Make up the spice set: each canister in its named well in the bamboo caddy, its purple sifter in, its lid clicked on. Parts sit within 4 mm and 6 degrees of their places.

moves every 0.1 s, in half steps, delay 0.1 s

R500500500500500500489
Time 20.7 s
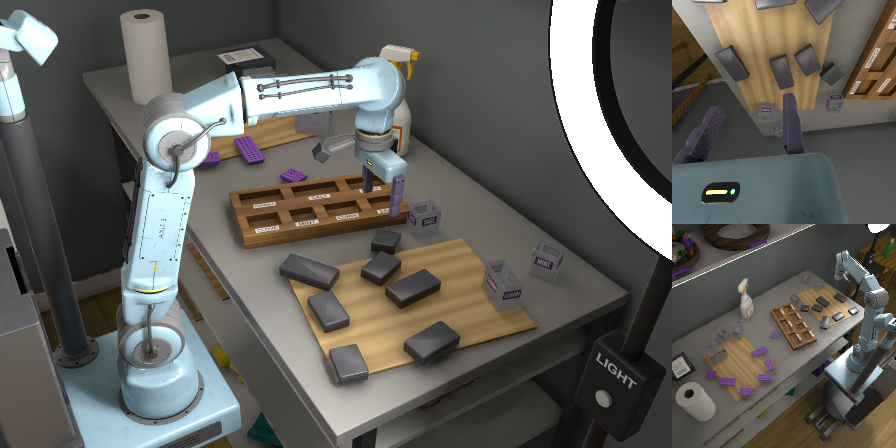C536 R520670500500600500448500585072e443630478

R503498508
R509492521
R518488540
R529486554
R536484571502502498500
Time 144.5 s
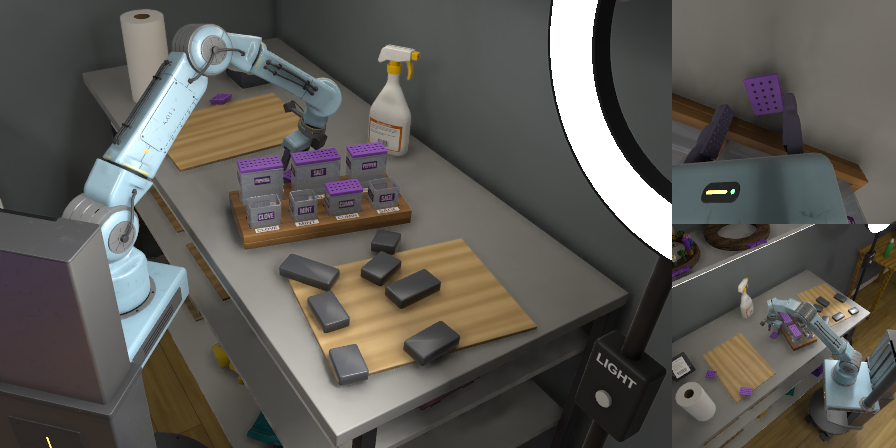C536 R484726621473594521561500579061e437637576

R500510500
hold
hold
hold
R500510500
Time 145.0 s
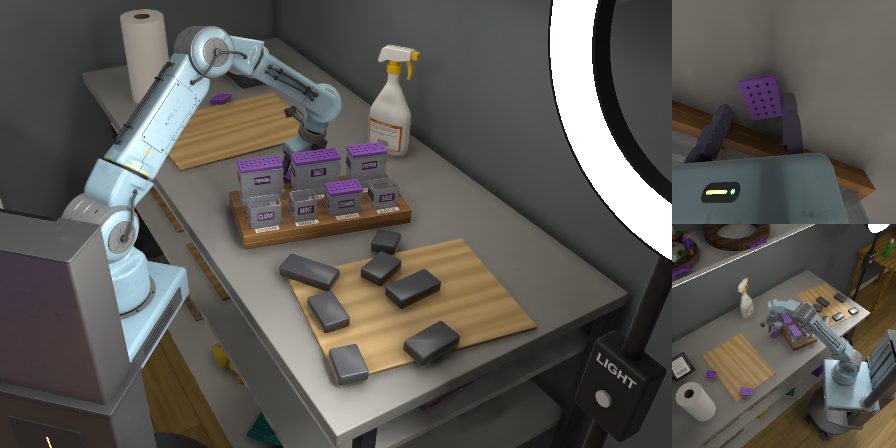C536 R484728621473594522562500578061e438638576

R502522500502502500500
R502526500
R500524498
R495516497
R495508493500500498460
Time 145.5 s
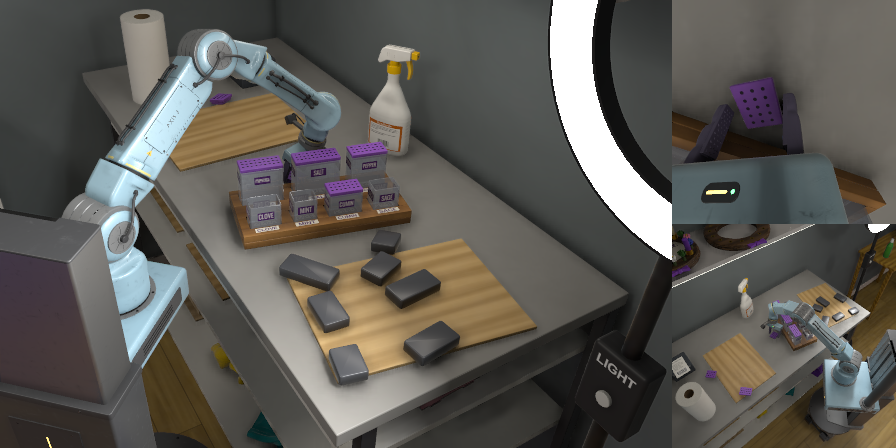C536 R484734621474594523563499578061e439640577

R495502495500500500460
R497500496500500500460
R500500498500500500460
R498500498500500500490
R500500500500500500490
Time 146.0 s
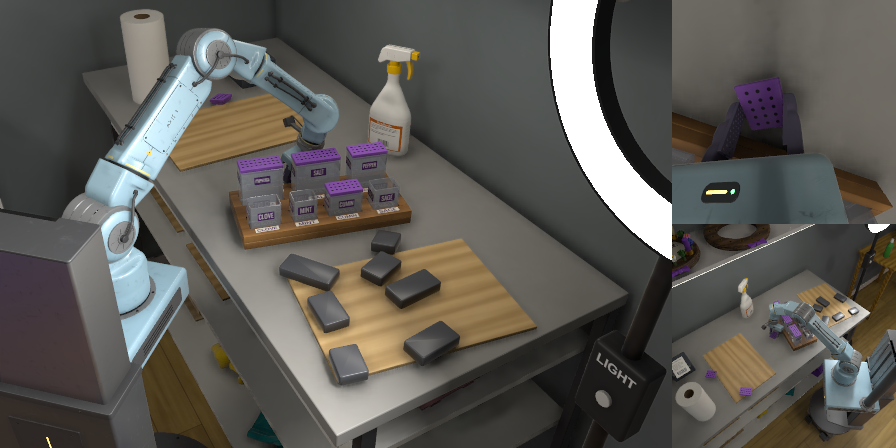C536 R483734619474594523563499578046e439639577

R500500500500500500490
hold
hold
hold
R500484500
R500466500
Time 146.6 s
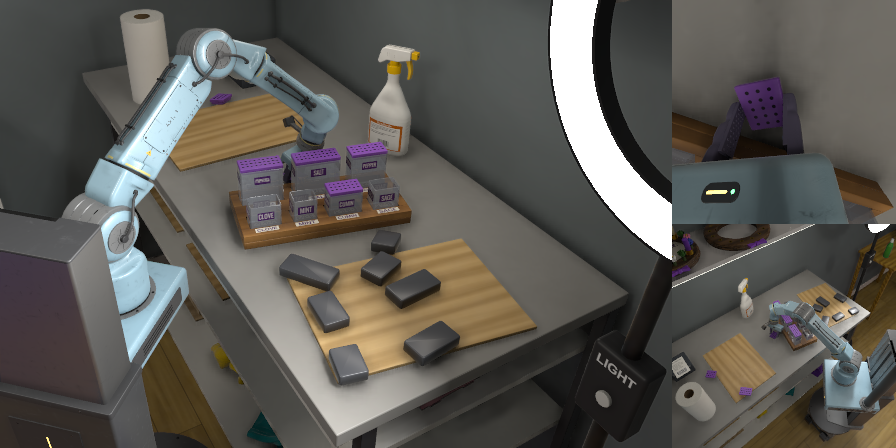C536 R483734619474594522563499578045e439639577

R500446500498496500500
R500432498498494500500
R501414496498488498500
R500402490498480498500
R500398486496474499500
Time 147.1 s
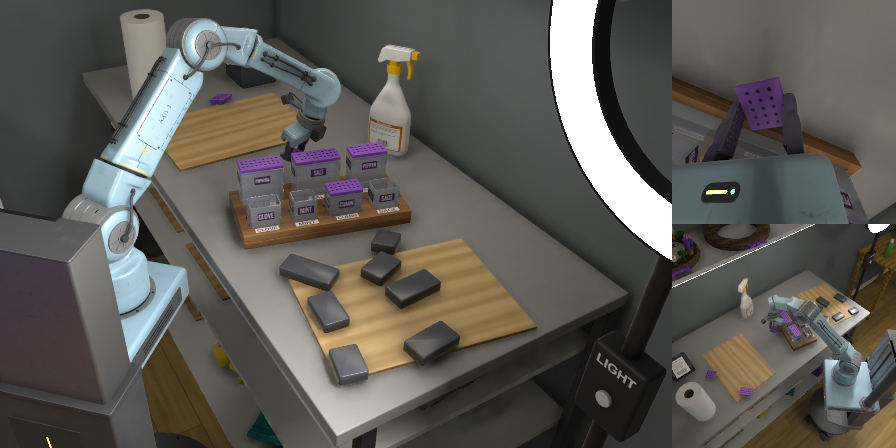C536 R483716619473594519557499582045e435633572

R501400480494470499500
R502402473494468501500
R501404465496466503500
R502410449496466503500
R502422435496468503500
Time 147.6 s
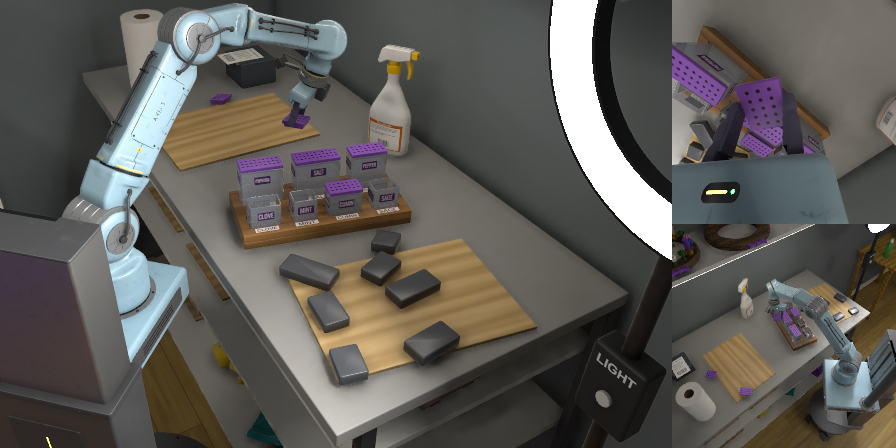C536 R484688611469595507530503595045e434625564

R504446420497468505500
R505470406497466505500
R506496398495466505500
R504520398495466507500
R504548412497468507500
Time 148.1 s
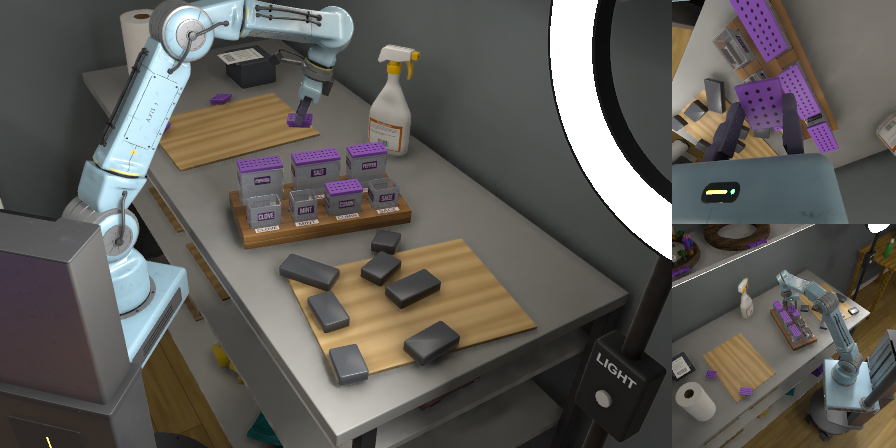C536 R485679586466594493499507600045e433618551

R505568426497468507500
R503584445497470507500
R502592463497476507500
R501584478497484505500
R500566490498492502500
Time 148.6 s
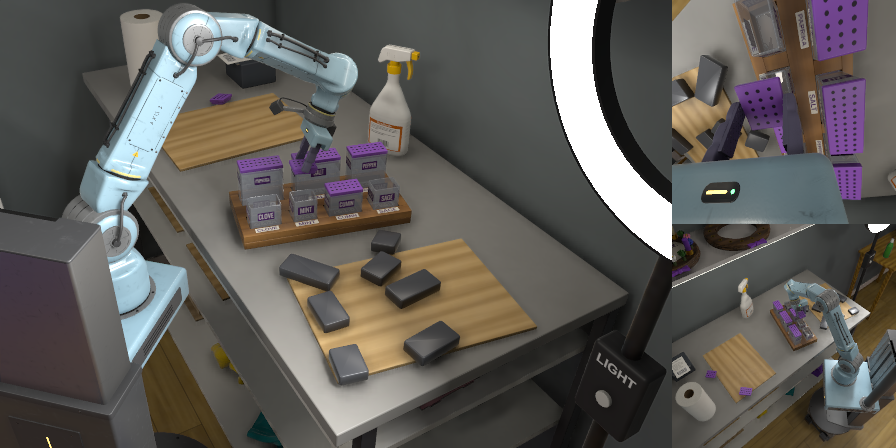C536 R486700570463591482472508596045e437619549

R499548496500496500500
R500532498
R500516500
R500508500
hold
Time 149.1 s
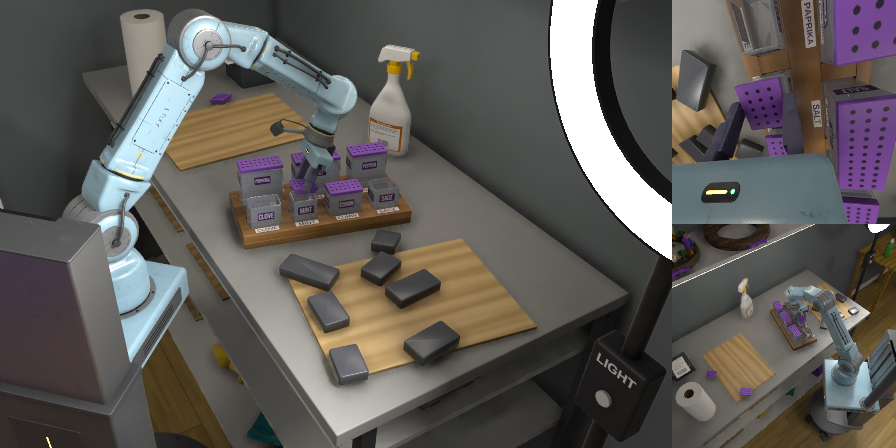C536 R486710570463591480470508595045e441622551

hold
hold
R500506500
R500512500
R500514500
R500510500
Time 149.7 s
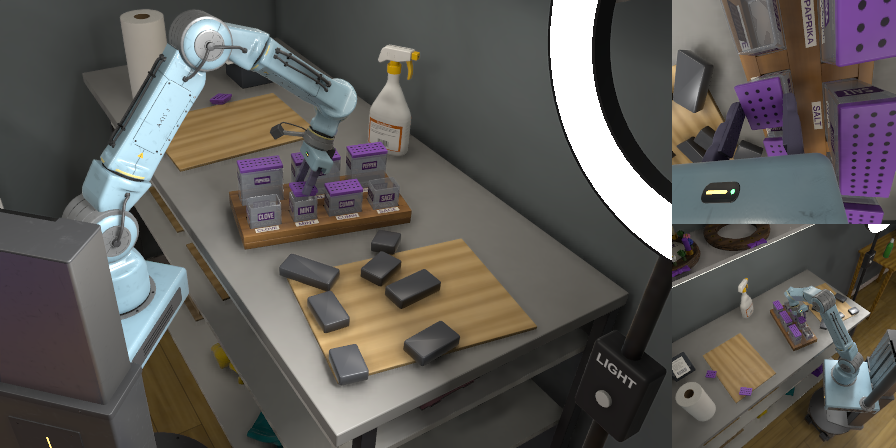C536 R486712570463591480470508595045e441623552

R503506504
R503504508502500500500
R503502506508500497500
R500502500513500494500
R499502496515500494500
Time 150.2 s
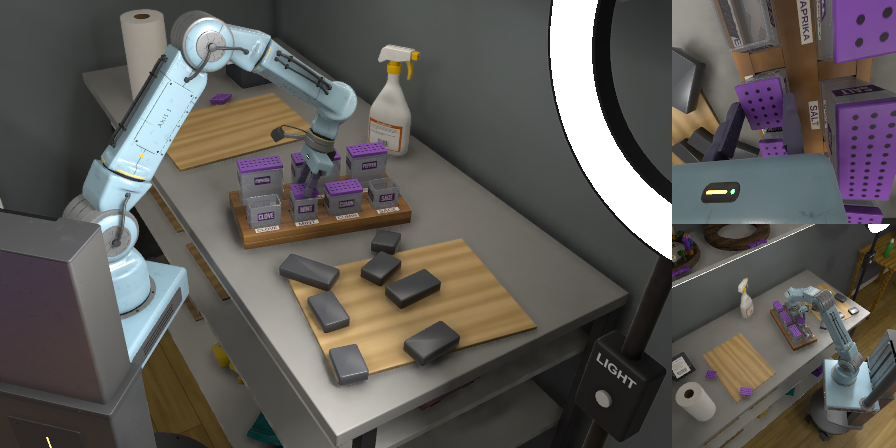C536 R486713571465592484470505595045e442623552

R497506496511500494500
R498508498508500497500
R498514498
R500518500
R500518500
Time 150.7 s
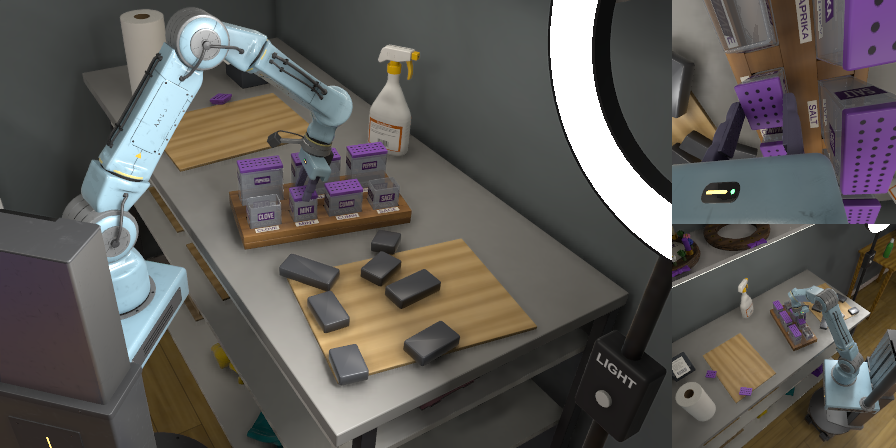C536 R486715570468594491470499595045e440621549

R500518500
hold
hold
R500508500500500500513
R499500504
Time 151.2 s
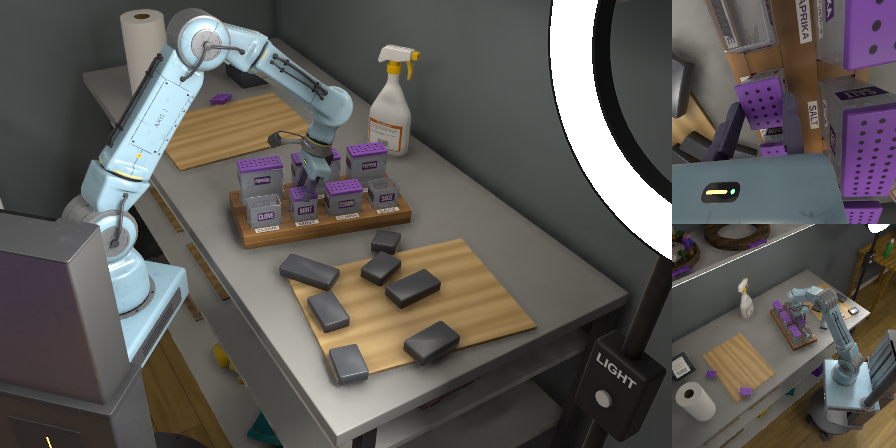C536 R486715570467594490470500595045e441621549

R499496506
R497488507
R499480506
R497468507
R484454515500502498500
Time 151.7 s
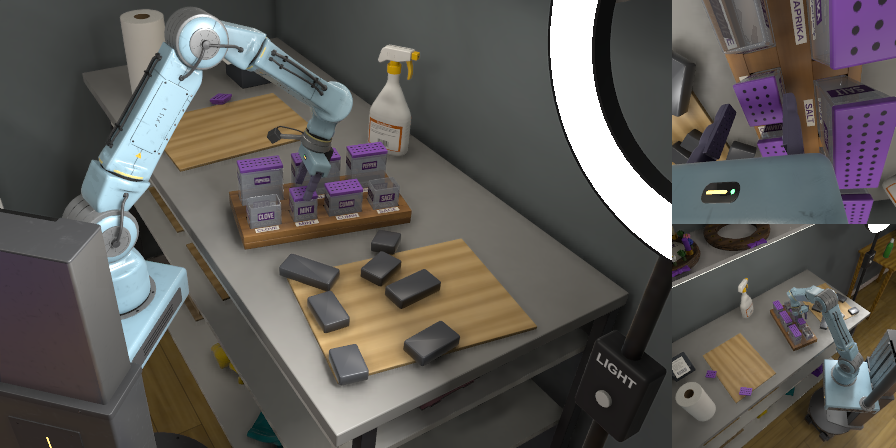C536 R485712571467594490470500595059e440621549

R467450532500506498500
R448458553499514496503
R434470569499524494500
R425480577499536492500
R421486579500544490500
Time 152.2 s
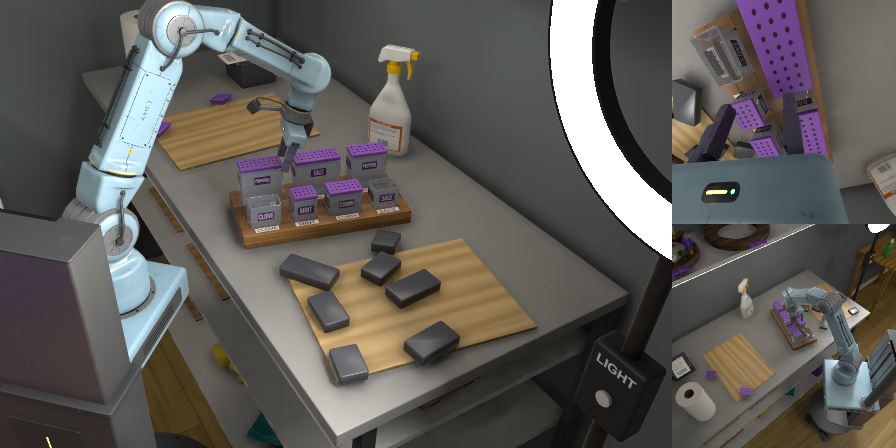C536 R472701584470595494484501599059e429615549

R423492577500550488500
R423494579502554488500
R424496581503556491500
R423498579503556493500
R422500581505556493500
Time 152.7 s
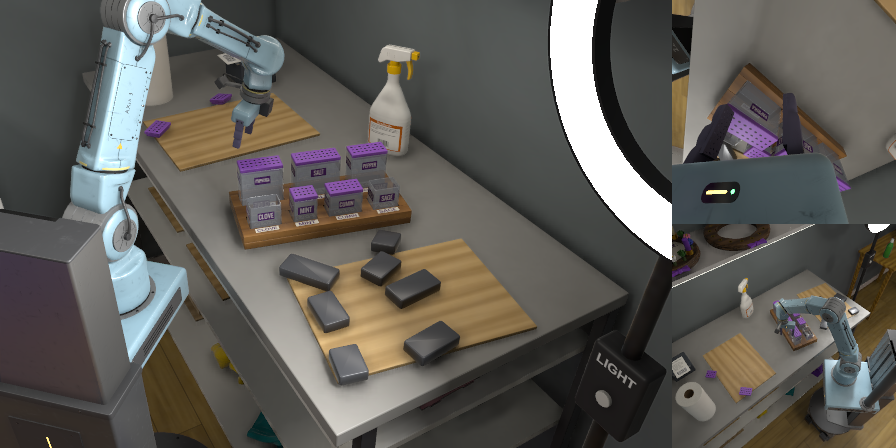C536 R451699606480598508533499594062e413610550

R422500581507556495500
R423500579508556497500
R425500579510556498500
R423500579510556500500
R423500579510556500500
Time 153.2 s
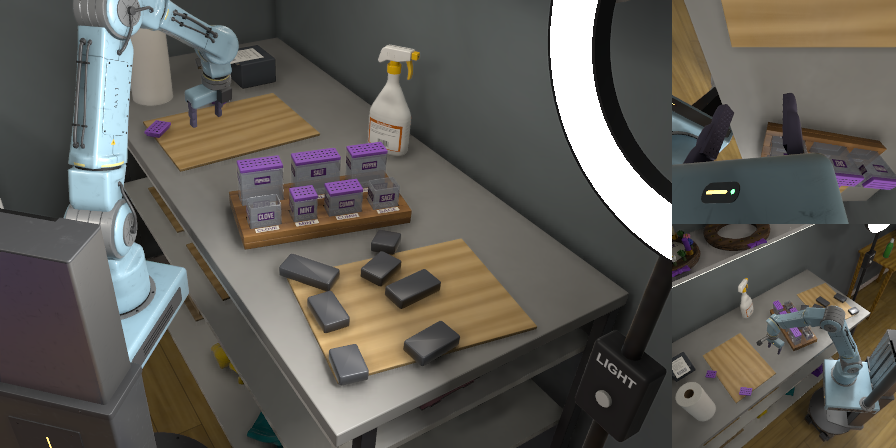C536 R430699627491597522576492564062e400610554

R426504581512556502500
R425508579515554504500
R425512579515554506500
R423520579515554506500
R427530576517552507500
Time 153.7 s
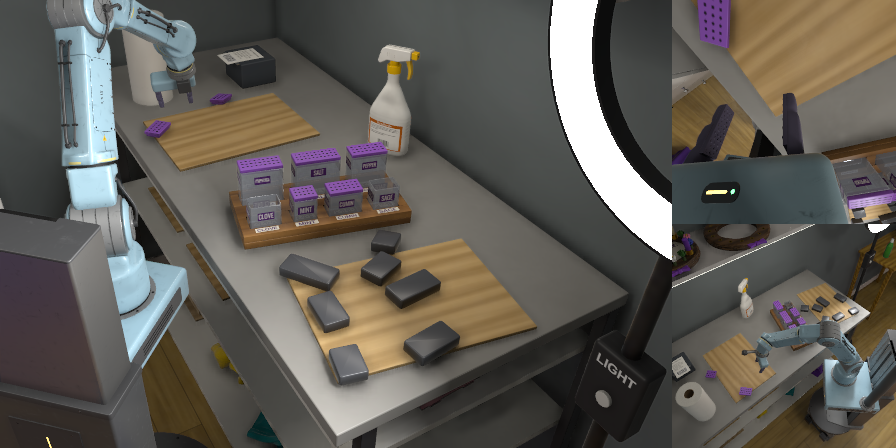C536 R409701649502594535598491516062e384615563

R430542572517548507500
R439560564515540508500
R448574557513532506500
R467574538509520505500e452556544
R483568521505510503500e465548534
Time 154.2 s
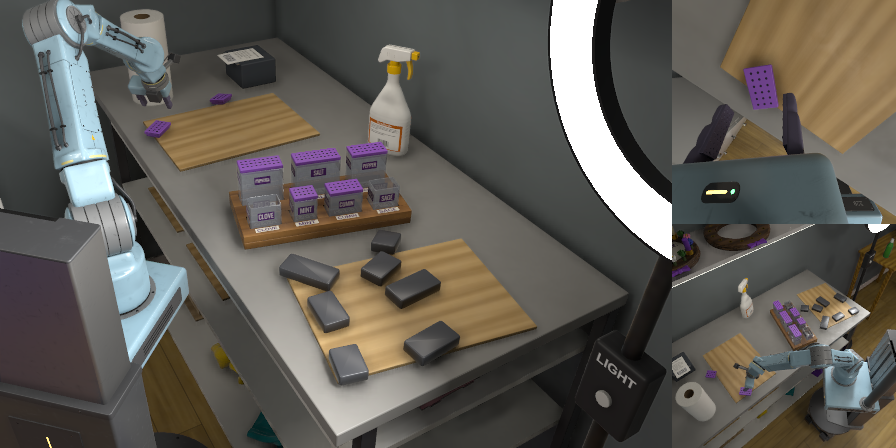C536 R392715666511589545598499478062e365628576

R493552509502506502500e478534526
R499536504502502500500e490518516
R500520500e499508508
R502510500e503504504
Re502500500
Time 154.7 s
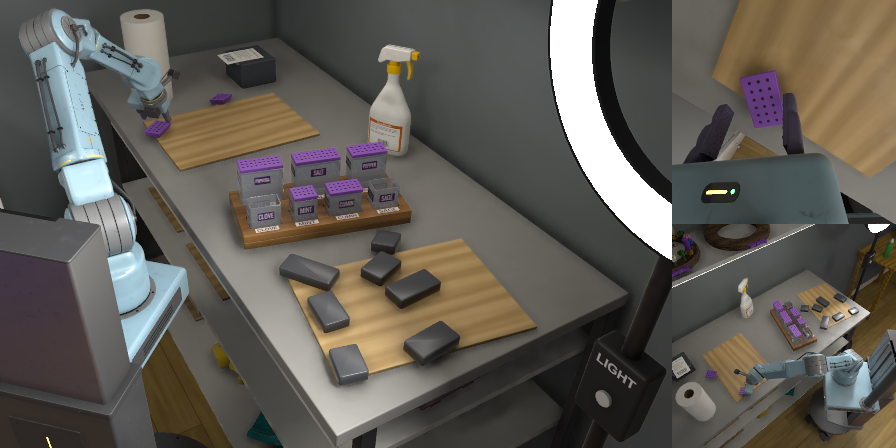C536 R390726668512588546597500474062e360636582

hold
hold
R500510498
R500522498
R500526500
R500524500
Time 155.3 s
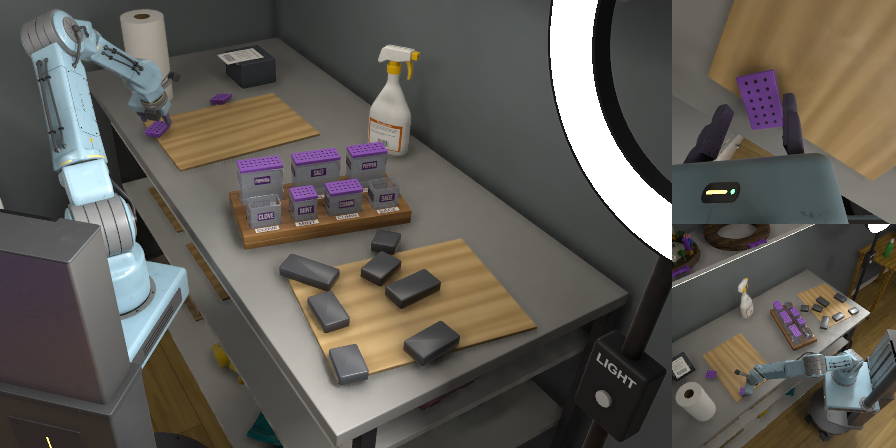C536 R390728668512588546597500475062e360637583

R496516501
R490510504500500500460
R490504504500500500460
R494500501500500500460
R498498500500500500460
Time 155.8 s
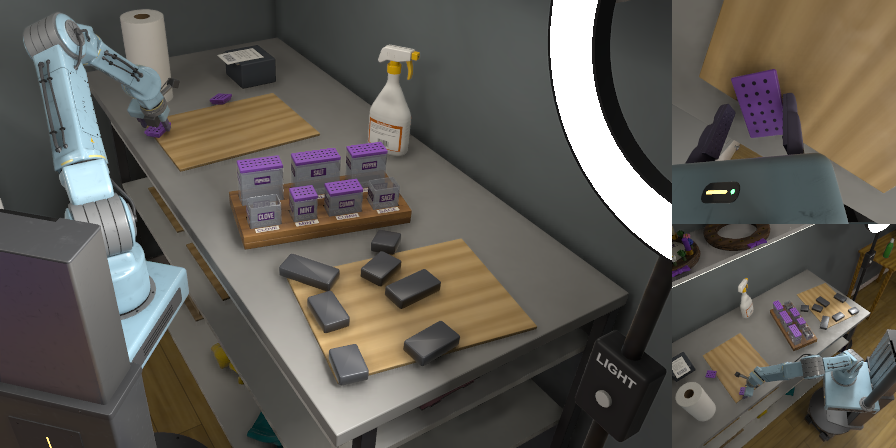C536 R389732669512588546597500475055e360639584

R500500500500500500460
R500500500500500500490
R502500500500500500490
R500500500500500500490
R500500500
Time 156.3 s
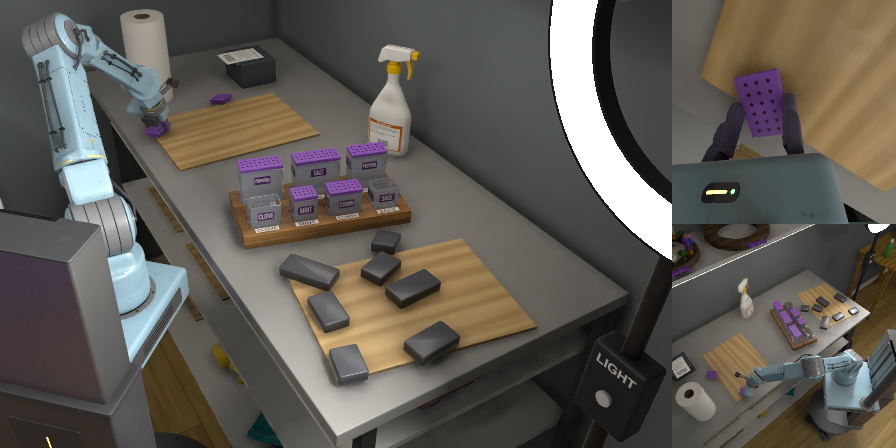C536 R389732668512588546597500475045e360639584

hold
hold
R500484500
R500466500
R502444498498498500500
R505430493496494499500
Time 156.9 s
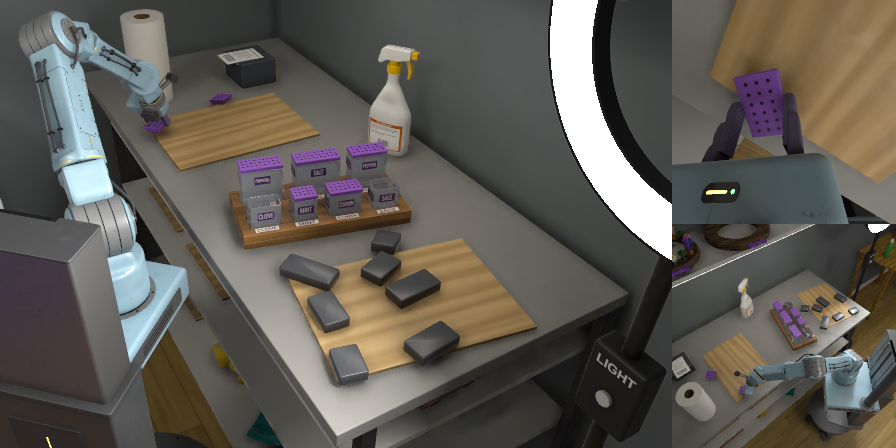C536 R389727668512588546597500475045e359637583

R512416484493488497500
R518406473491480497500
R528410459488470498500
R538418447485462496500
R547434436483456497500
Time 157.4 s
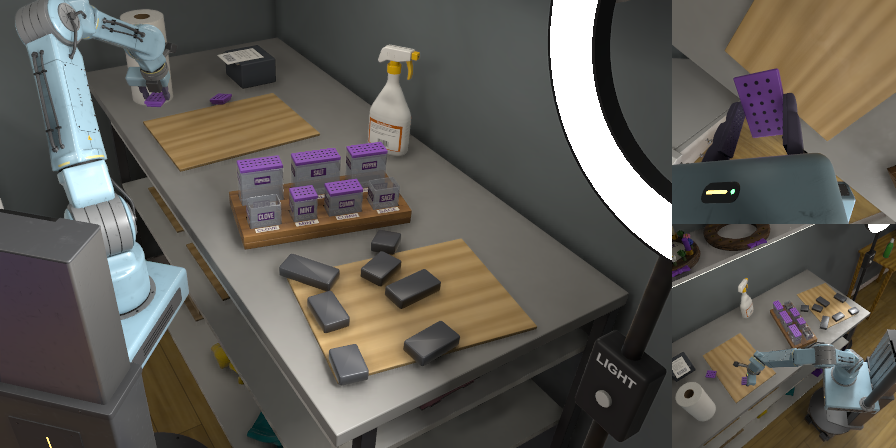C536 R394704661506591540600496495045e364625572

R551446427482452499500
R556460420484450499500
R558470418484450501500
R559480414484450502500
R563488413486448504500
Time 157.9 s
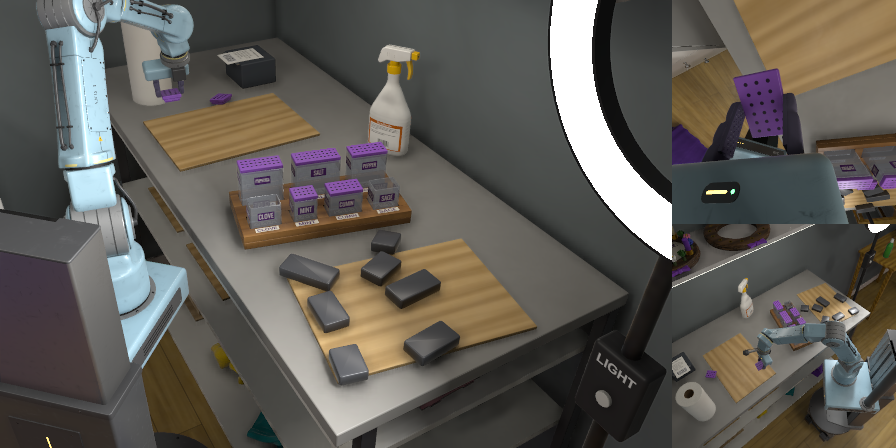C536 R408691640492596526592497540045e382613559

R561496413489448506500
R561500411491448507500
R561500411491448509500
R563500409491448509500
R563502413494450511500
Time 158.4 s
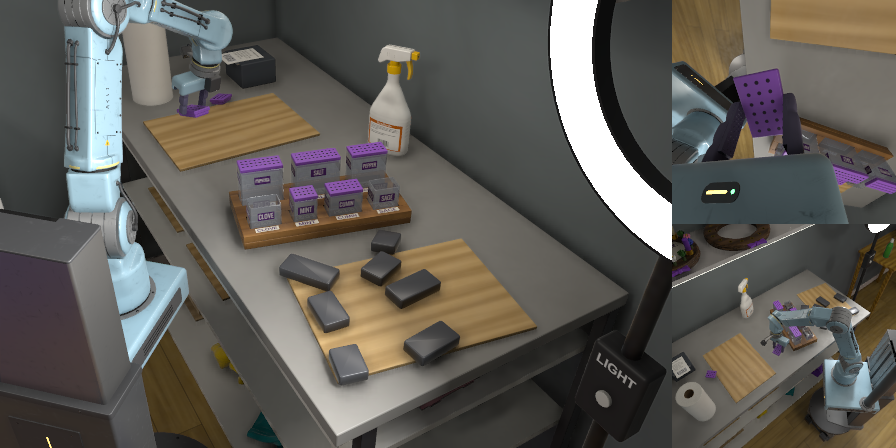C536 R425690616477597510562506579045e396608549

R563502413496450513500
R563504411498448514500
R561504411499448516500
R561508411499450518500
R561512413501452518500
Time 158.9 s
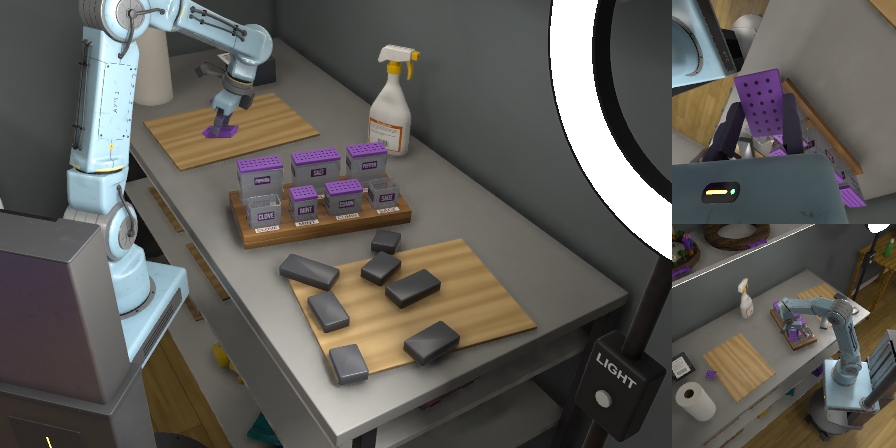C536 R442690592464593494517513598045e406607546

R561518413501454518500
R561526413501456520500
R560538418503464518500
R553550427502474514500
R538556445501482508500
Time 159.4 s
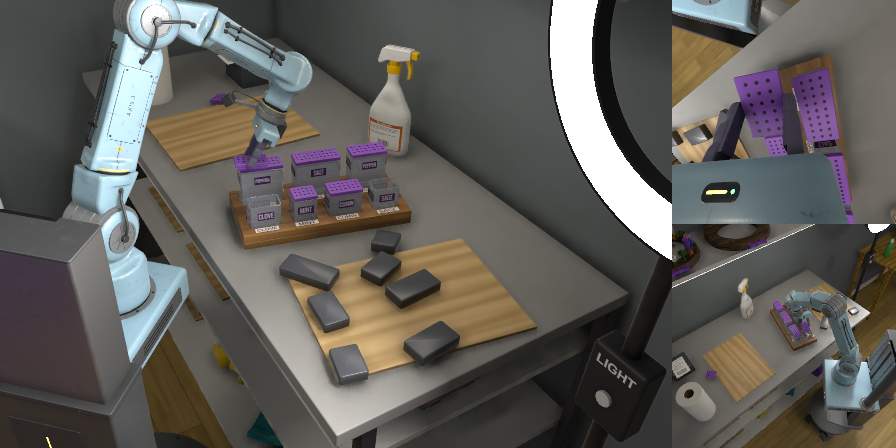C536 R459697569454587480477510597045e419611547

R525554466501490504500
R513544482
R505532493
R500518500500500500500
R500508500
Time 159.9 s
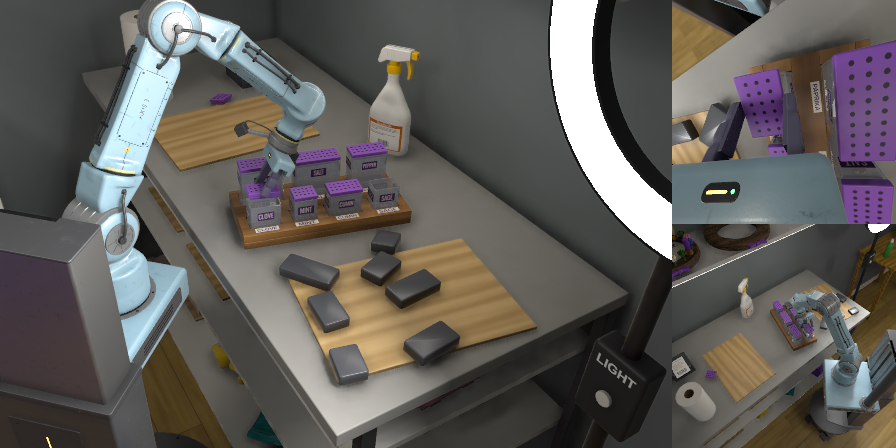C536 R463709562452585478470508595045e428616551

hold
R500500500
hold
hold
R500508500
R500514500
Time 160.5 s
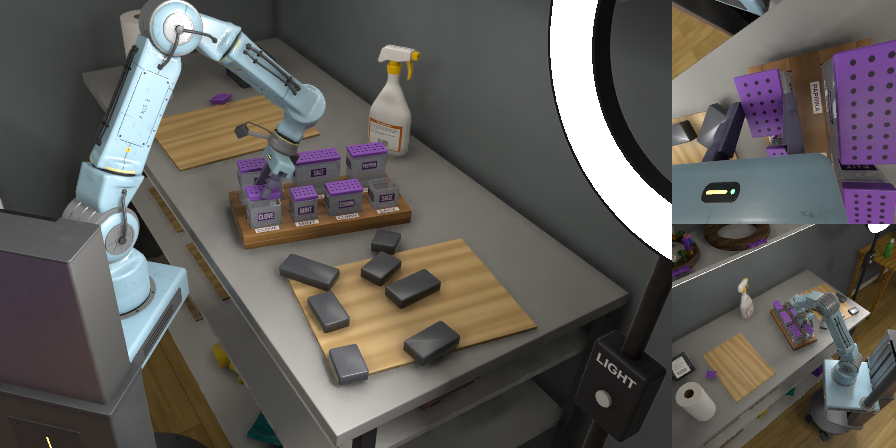C536 R463710562452585478470508595045e428616552

R500514500
R500512500
R503508504
R505504507502498500500
R503502506508498499500
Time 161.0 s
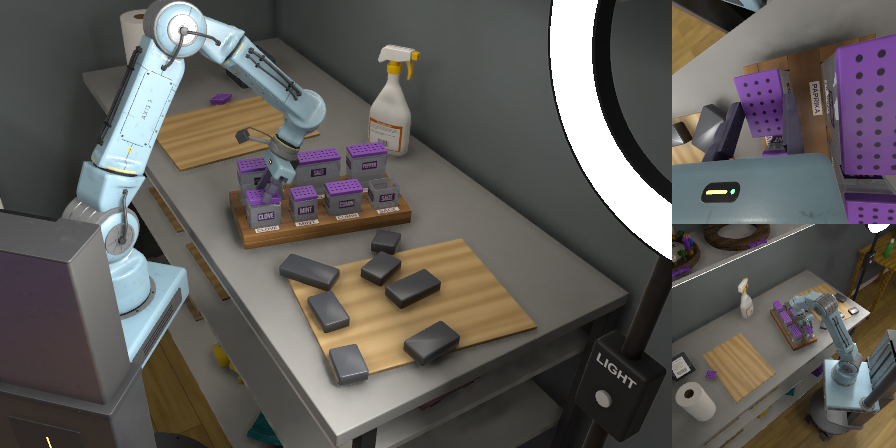C536 R464713563452585478470508595045e429617553

R500502502514500496500
R500504498514502496500
R497504496512500496500
R500508498
R500512498
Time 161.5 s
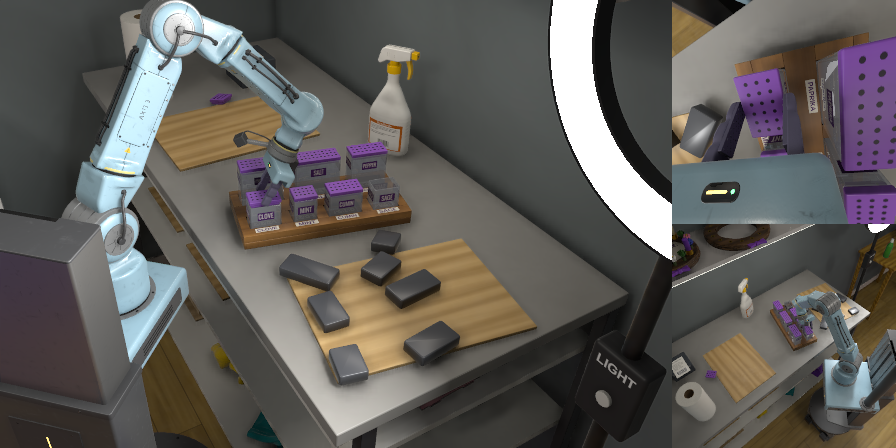C536 R464713563455588486470499595045e429616551

R500516500
R500516500
R500514500
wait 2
R500506500500500500513
R500500502
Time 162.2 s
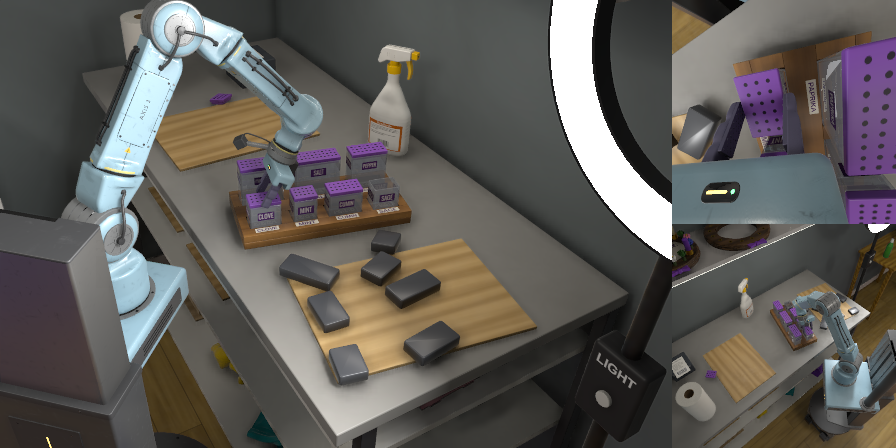C536 R464715563455588486470500595045e429616551

R499496504
R497492509
R497480507
R499466504
R497448509
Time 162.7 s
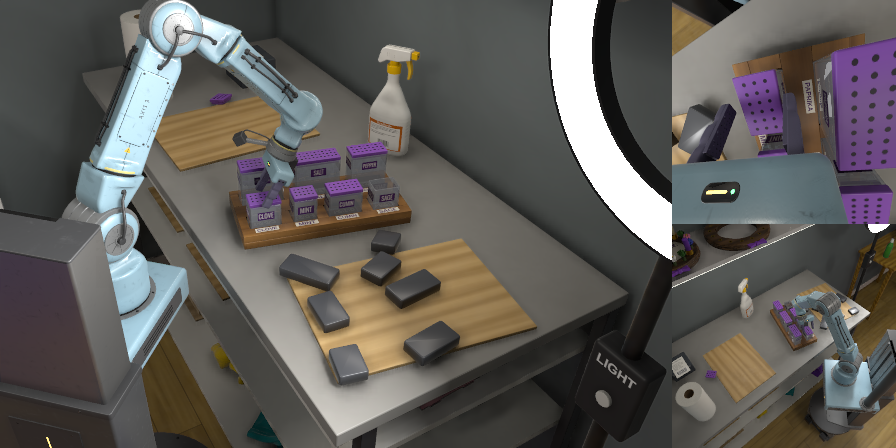C536 R463712564455588486470500595059e428615550

R496436523500504498500
R488434551499510494503
R480440576499516492500
R476454591499522492500
R475468599500528490500
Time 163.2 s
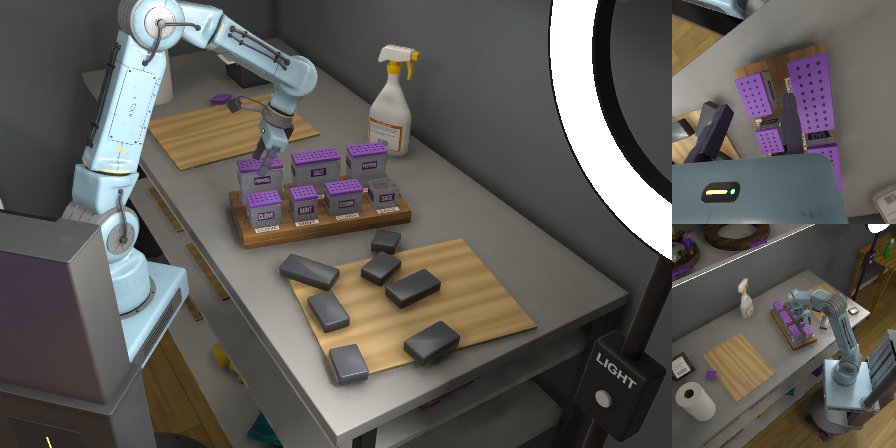C536 R461696574458590489477501597062e420611547

R474480603502534486500
R474488605501540484500
R474492607502544486500
R474496607504546487500
R474500607506546487500
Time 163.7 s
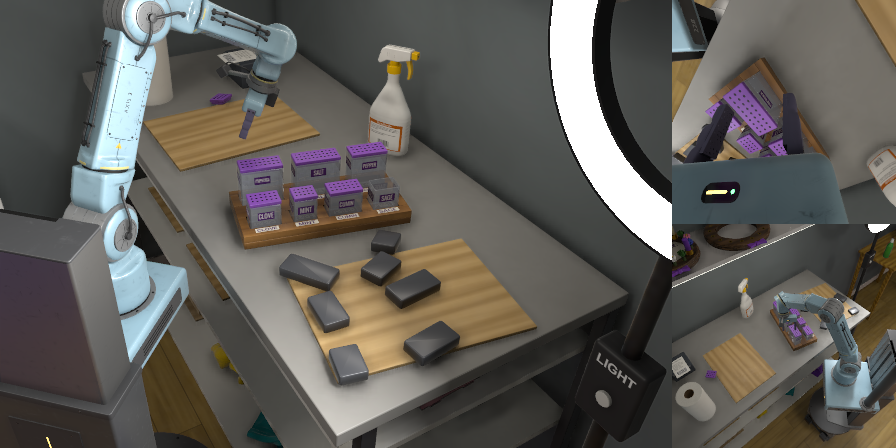C536 R454690603468595502511502599062e413612553

R474502607506546487500
R477502609506546489500
R476502607509544491500
R476502607511546492500e462528553
R476500607511546494500e460530555
